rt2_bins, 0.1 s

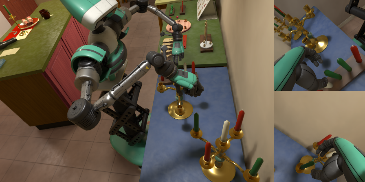R 477 -314 425, 1 0 -100, 100 0 1, 42, tips 15 18 125, 24 75 125, 6 75 125, -10 40 66, -22 39 59. L 383 205 185, 0 0 -100, 0 100 0, 39, tips 15 -19 124, 24 -74 125, 6 -73 126, -10 -40 66, -21 -39 60. Base. Camera 503 -861 1022, -29 65 -70, 96 20 -22

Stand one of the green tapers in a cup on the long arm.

0 128 128 128 128 128 128 142 128 128 128 128 128 128 128 128 128 128 128 128 128 128 128 128 128 120 127 128 128 170 128 127 128 128 130 128 128 130 128 128 128 128 128 128 128 128 128 128
